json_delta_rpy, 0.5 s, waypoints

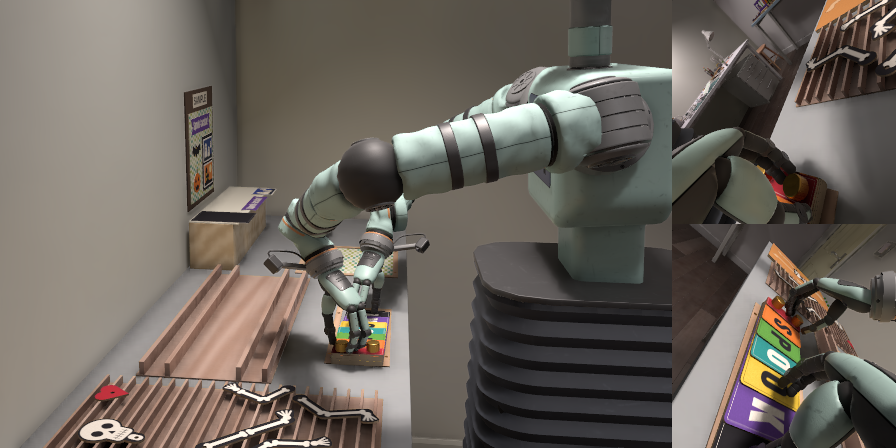R 365 -61 15, 3 6 -100, 40 91 7, 60, tips 13 3 104, 20 76 105, 6 76 105. L 394 109 31, 0 0 -100, 81 -59 0, 29, tips 12 -19 105, 20 -61 105, 5 -61 105. Base. Camera 317 1202 505, 8 -97 -25, -100 -9 2

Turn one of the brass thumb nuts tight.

{"right": {"position": {"x": -0.8, "y": -0.9, "z": -8.4}, "rotation": {"roll": -0.6, "pitch": 0.4, "yaw": 0.1}, "grip": 0.83, "thumb": {"thumb_x": -1.1, "thumb_y": -3.6, "thumb_z": -0.1}, "middle": {"middle_x": 0.5, "middle_y": 6.0, "middle_z": 1.0}}, "left": {"position": {"x": 1.6, "y": 2.0, "z": -0.1}, "rotation": {"roll": -0.1, "pitch": 0.5, "yaw": 60.4}, "grip": 0.37, "thumb": {"thumb_x": 0.1, "thumb_y": 0.2, "thumb_z": 0.0}, "index": {"index_x": -0.2, "index_y": 0.4, "index_z": -0.2}, "middle": {"middle_x": 0.0, "middle_y": 1.0, "middle_z": 0.0}}}
